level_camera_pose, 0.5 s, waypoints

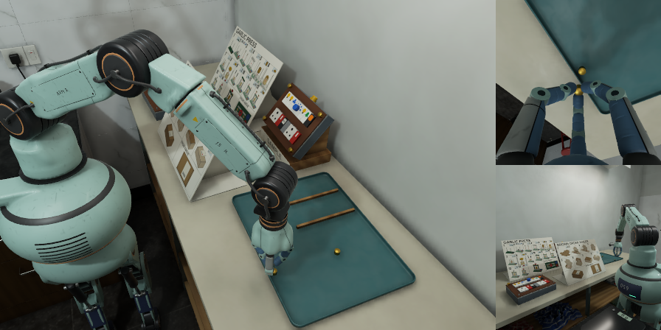R 55 726 508, 1 100 0, 77 -1 -64, 9, tips 0 -12 146, 12 7 146, -11 6 146. Base. Camera 792, 0 64 77, 100 0 0
R514681377501600500577499436009t500500500i500500500m500500500 B500500500

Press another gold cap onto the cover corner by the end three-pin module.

R486661408500600500578500437000t500512493i484491490m517491490
